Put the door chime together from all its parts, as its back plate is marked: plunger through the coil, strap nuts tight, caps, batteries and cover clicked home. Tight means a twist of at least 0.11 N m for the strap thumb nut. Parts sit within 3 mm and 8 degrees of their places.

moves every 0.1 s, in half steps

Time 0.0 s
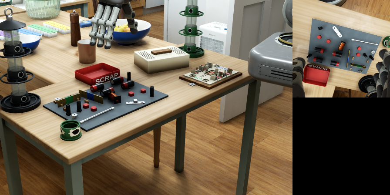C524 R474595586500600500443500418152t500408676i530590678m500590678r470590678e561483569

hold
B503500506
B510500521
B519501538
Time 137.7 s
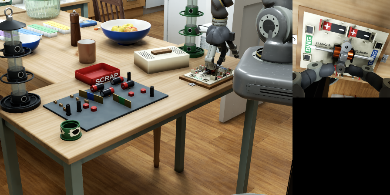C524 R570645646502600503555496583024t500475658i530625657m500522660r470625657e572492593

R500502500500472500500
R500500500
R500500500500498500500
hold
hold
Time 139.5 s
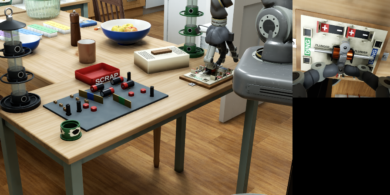C524 R570645647503600503566496575010t500482657i530609668m500515659r470609669e571492593

R503500497500538500500t500516490i500492505r500492505
R503500497498538501500i500492505r500492505
R503502497498536501500i500492505r500492505
R501502497500528500500i500493504r500493503
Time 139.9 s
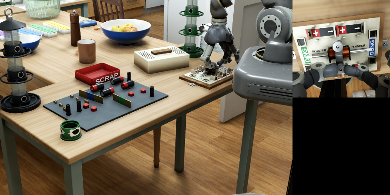C524 R570645646503600502584496555010t500482657i530600674m500515659r470600674e568493592

R501500497500514500500
hold
Ri500499500r500498501
hold
R501502497500508500500
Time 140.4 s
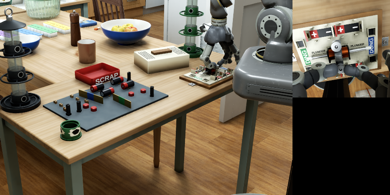C524 R570645646504600502585496552010t500482657i530596676m500515659r470596676e567493592

R501502497500518500500i500498500
R501502497498518501500
R499502498498510501500
hold
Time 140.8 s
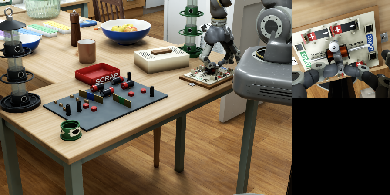C524 R570645646504600502590496544010t500482657i530594676m500515659r470595676e566493592

hold
Rt500508495m500485492
Rt500500501m500499500
Rt500498500m500501500
Rt500497500m500502500
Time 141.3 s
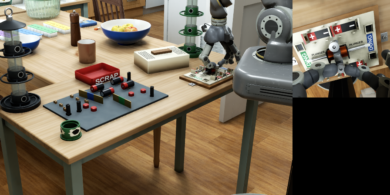C524 R570645646504600502590496544012t500480658i530594676m500516659r470595676e566493592

R500502500t500496500m500503500
Rt500495500i500509496m500505500r500509496
Ri500519490m500506500r500517491
Rt500498500m500504500r500520488
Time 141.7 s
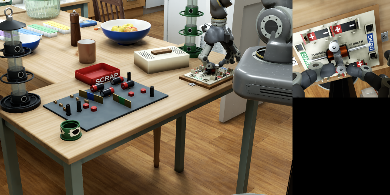C524 R570646646504600502590496543022t500476657i530603672m500521659r470603673e566493592

Ri500516489m500501501r500519487
Ri500513490r500513490
R499486498i500511492r500508493
R495462498499500503500r500503497
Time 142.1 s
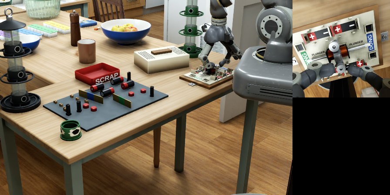C524 R570645646504600501590496543024t500475657i530620661m500523660r470621660e566492591

R481452498i500503498r500505496
R463460495498500505500e518484472
R458476495495500504500
R479488499
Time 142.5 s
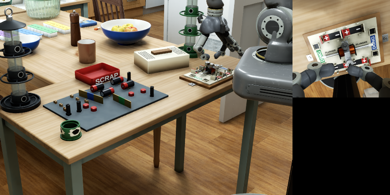C524 R563636645500600500590500543024t500475657i530624658m500522660r470624657e570489585

hold
Ri500501499
hold
Rt500498503m500503502
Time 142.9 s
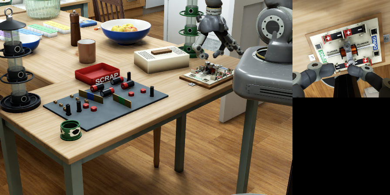C524 R563635645500600499590500543024t500475657i530623658m500522660r470625657e570489585

Rt500484515m500517513
Rt500462521i500502498m500542520
Rt500446516m500555515
Rt500449505m500548504
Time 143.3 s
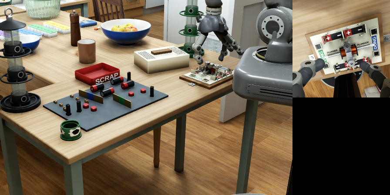C524 R563635645500600499590500543077t500452676i530623659m500552678r470625657e570489585

Rt500469499m500529498
Rt500483496m500512497
hold
hold
